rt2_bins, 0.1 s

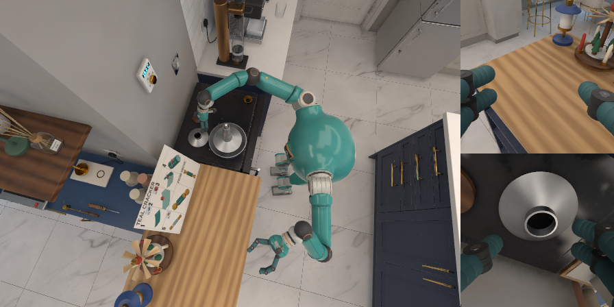R 678 -161 1004, 22 16 -96, -38 92 7, 62, tips 0 -40 145, 12 39 147, -12 39 147. L 400 559 1159, 81 49 -32, 52 -85 -1, 74, tips 0 46 146, 12 -45 146, -12 -45 147. Base. Camera 482 417 2135, 2 -33 -95, -100 2 -3

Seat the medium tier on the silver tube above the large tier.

0 131 131 120 127 129 128 129 128 128 128 128 128 128 128 128 128 128 128 128 128 128 128 105 128 128 128 128 128 128 128 128 128 128 128 128
